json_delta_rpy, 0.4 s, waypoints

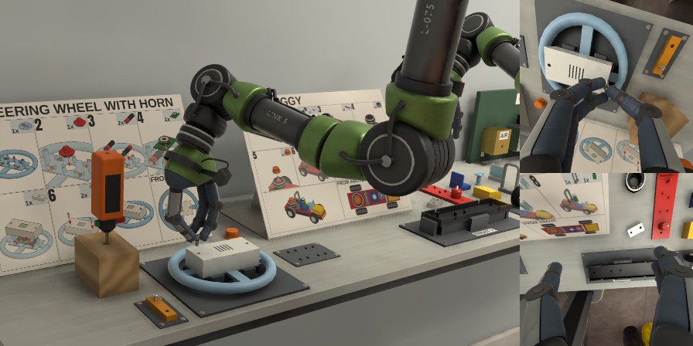R 619 -139 193, 14 5 -99, 30 -95 0, 126, tips 0 -75 146, 12 74 147, -12 74 147. L 365 457 92, 3 -11 -99, -44 89 -11, 0, tips 0 8 145, 12 -10 147, -12 -3 145. Base. Camera -691 721 524, 90 -32 -28, -31 -95 7

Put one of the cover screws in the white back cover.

{"right": {"position": {"x": -0.6, "y": -0.2, "z": 0.2}, "rotation": {"roll": 0.1, "pitch": 0.0, "yaw": 0.0}}, "left": {"position": {"x": 9.4, "y": -6.3, "z": -13.1}, "rotation": {"roll": -0.7, "pitch": -0.2, "yaw": 0.6}, "thumb": {"thumb_x": 0.0, "thumb_y": -4.8, "thumb_z": -2.4}, "index": {"index_x": 0.0, "index_y": 6.0, "index_z": -2.7}, "middle": {"middle_x": 0.0, "middle_y": 0.7, "middle_z": -0.3}}}
